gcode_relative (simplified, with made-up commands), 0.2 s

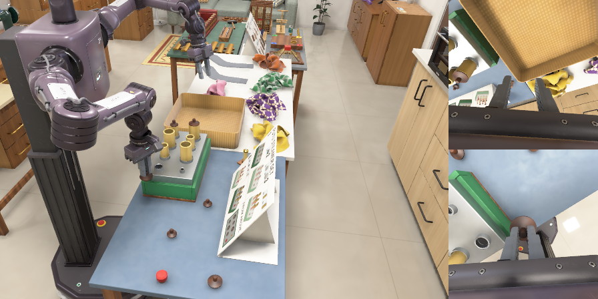R 301 -214 179, 0 0 -100, -63 -78 0, 12. L 483 307 306, 20 -17 -97, 65 76 0, 36. Base. Camera 536 -1143 937, 2 81 -58, 100 -1 3

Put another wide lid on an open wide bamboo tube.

T1 G91 G1 X8.4 Y44.1 Z11.9 A0.0 B0.0 C0.0 S7.8
T2 G91 G1 X0.0 Y0.5 Z-0.1
